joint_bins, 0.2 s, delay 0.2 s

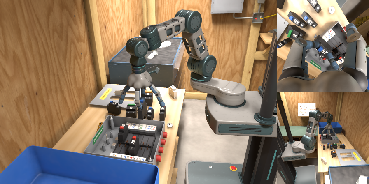R joints 31 -75 19 90 1 72 -42, 489 191 171, -1 -1 -100, 7 100 -1, 38, tips 0 -29 156, 97 0 156, 0 28 157, -98 0 156. Torso joints 563. Base. Camera 331 1069 704, 17 -87 -47, -99 -16 -6

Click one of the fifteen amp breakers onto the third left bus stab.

99 151 147 98 128 138 136 37 128 128 128 128 128 128 128 128 128 128 128 128 128 128 128 128
